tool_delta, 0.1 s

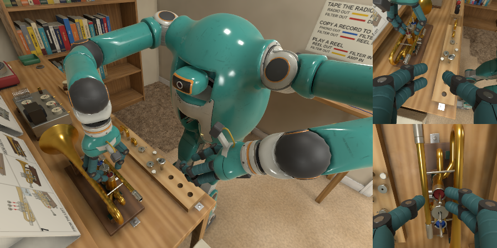R -183 452 343, -1 100 1, -70 0 -71, 28, tips 0 -23 146, 12 22 147, -12 22 147. L 35 363 304, -63 64 43, 55 -1 83, 21, tips 0 19 146, 12 -19 147, -12 -18 146. Base. Camera 1397, 4 63 77, 100 -6 0

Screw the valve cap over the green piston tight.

R463495500500500499498t500500500i500499500m500499500 L501500501500500500501t500500500i500500500m500500500 B500500500
